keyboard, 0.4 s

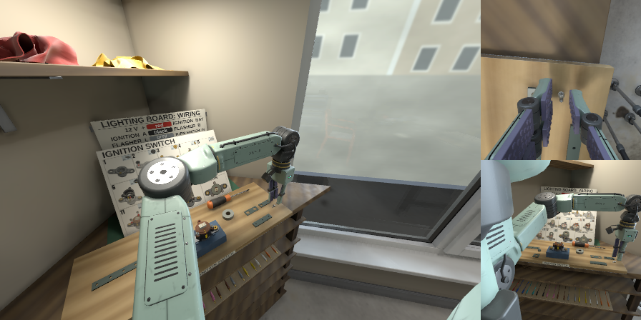R 140 423 486, 0 100 0, 63 0 -77, 18. Base. Camera 483, 0 47 88, 100 0 0

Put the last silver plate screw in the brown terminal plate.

> f4 w1 q3
